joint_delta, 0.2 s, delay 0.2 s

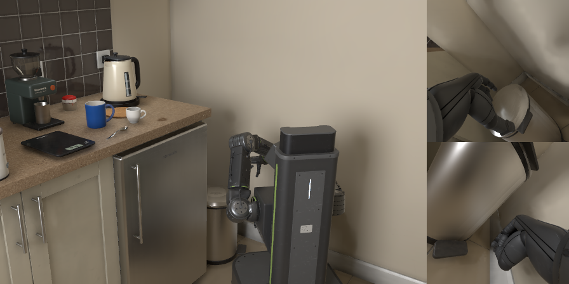R joints 77 26 -117 96 -2 -40 100, 553 -4 185, 30 17 -94, 81 47 35, 0, tips 18 37 67, 15 40 104, 5 36 63, -8 34 56, -19 32 50. L joints 140 -7 -134 88 98 -81 119, 557 37 516, 22 22 -95, -68 -67 -31, 48, tips 13 2 104, 12 -81 105, 5 -36 62, -8 -33 56, -18 -33 50. Torso joints 96. Camera -1706 630 1512, 93 -16 -34, -17 -99 1

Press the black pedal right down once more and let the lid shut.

done
